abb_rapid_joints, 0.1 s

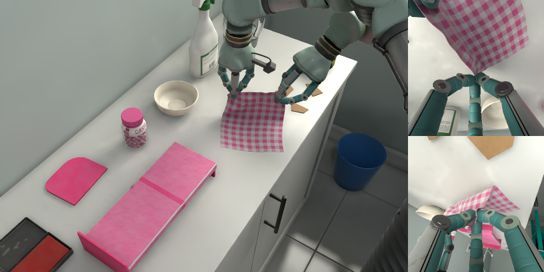R joints 83 -21 -81 41 -103 74 38, 521 314 876, -5 59 -81, -100 1 7, 0, tips 0 -9 147, 6 5 145, -6 5 145. L joints 112 -2 127 73 34 77 85, 561 428 885, 0 0 -100, -95 31 0, 0, tips 0 7 150, 6 -6 145, -5 -5 145. Torso joints 277. Camera -219 665 1593, 66 -13 -74, -19 -98 0
T_ROB_R: MoveAbsJ [82.6,-21.1,-80.7,41.4,-103.1,73.7,38.3], vmax, fine, tool0;
T_ROB_R: g_MoveTo 0.3;
T_ROB_R: Set_thumb [0.0,-8.6,146.8];
T_ROB_R: Set_index [6.1,4.8,145.3];
T_ROB_R: Set_middle [-6.4,4.9,145.4];
T_ROB_L: MoveAbsJ [112.1,-2.2,127.1,72.7,33.6,77.3,84.7], vmax, fine, tool0;
T_ROB_L: g_MoveTo 0.0;
T_ROB_L: Set_thumb [0.0,7.3,150.4];
T_ROB_L: Set_index [5.9,-5.6,145.4];
T_ROB_L: Set_middle [-5.4,-5.1,145.2];
Set_torso [277.4];

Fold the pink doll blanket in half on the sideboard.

T_ROB_R: MoveAbsJ [82.6,-20.7,-80.9,42.7,-103.4,73.5,39.4], vmax, fine, tool0;
T_ROB_R: g_MoveTo 0.0;
T_ROB_R: Set_thumb [0.0,-2.5,143.8];
T_ROB_R: Set_index [1.9,1.8,142.8];
T_ROB_R: Set_middle [-1.9,1.8,142.8];
T_ROB_L: MoveAbsJ [112.4,-2.2,127.1,73.6,33.9,76.8,84.2], vmax, fine, tool0;
T_ROB_L: Set_thumb [0.0,0.3,147.4];
T_ROB_L: Set_index [2.6,-1.6,143.1];
T_ROB_L: Set_middle [-2.3,-1.3,143.0];
